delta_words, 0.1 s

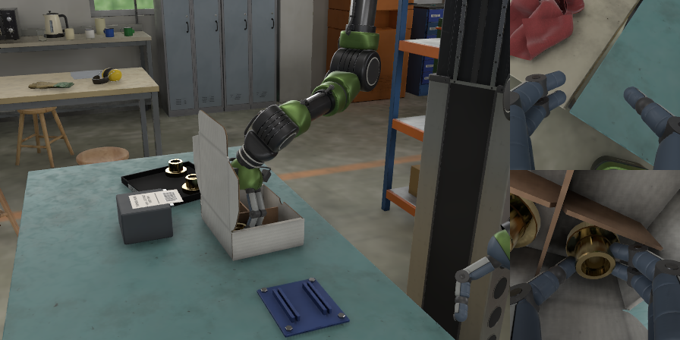R -42 521 1014, -11 96 -25, 80 -7 -59, 32, tips 0 -26 144, 12 23 146, -12 23 146. L 324 463 601, -50 71 -49, -73 -4 69, 62, tips 0 40 145, 12 -39 147, -12 -39 147. Base. Camera 562, 0 36 93, 100 1 0

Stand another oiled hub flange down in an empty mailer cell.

R right 0 tipaway 0 close 14t500508498i500493498m500493498 L right 0 open 1t500500500i500500500m500500500 B500500500
